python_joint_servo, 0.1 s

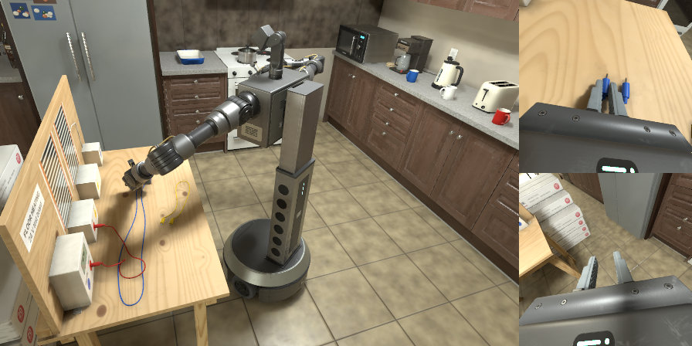R joints 100 84 -102 134 -32 -21 -77, 515 -353 261, 77 36 -53, 42 -91 0, 30. L joints 11 81 -50 90 -9 27 -125, 462 508 16, 59 -56 -58, -69 -72 0, 12. Torso joints 734. Base. Camera -717 1286 976, 44 -70 -56, -82 -57 6
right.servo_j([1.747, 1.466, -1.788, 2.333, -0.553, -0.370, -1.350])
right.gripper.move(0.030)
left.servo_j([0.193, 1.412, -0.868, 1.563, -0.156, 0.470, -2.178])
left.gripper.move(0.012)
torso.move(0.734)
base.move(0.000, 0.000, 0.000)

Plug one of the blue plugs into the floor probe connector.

right.servo_j([1.747, 1.468, -1.788, 2.333, -0.552, -0.370, -1.351])
left.servo_j([0.174, 1.442, -0.859, 1.606, -0.121, 0.433, -2.132])
left.gripper.move(0.000)
